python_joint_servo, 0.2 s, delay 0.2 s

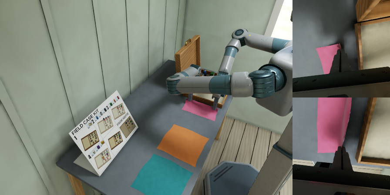R joints 89 4 -125 116 -109 60 -85, 404 23 41, 0 0 -100, 38 -93 0, 2. L joints 69 26 -92 96 70 -81 94, 580 96 42, 0 0 -100, 38 -93 0, 2. Torso joints 796. Base. Camera -271 1130 1045, 64 -47 -61, -59 -81 0
right.servo_j([1.546, 0.074, -2.182, 2.017, -1.898, 1.044, -1.487])
right.gripper.move(0.002)
left.servo_j([1.209, 0.457, -1.612, 1.669, 1.224, -1.407, 1.636])
left.gripper.move(0.002)
torso.move(0.796)
base.move(0.000, 0.000, 0.000)

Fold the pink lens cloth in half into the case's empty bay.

right.servo_j([1.522, 0.102, -2.209, 2.001, -1.938, 1.020, -1.514])
right.gripper.move(0.004)
left.servo_j([1.198, 0.420, -1.634, 1.609, 1.214, -1.373, 1.624])
left.gripper.move(0.003)
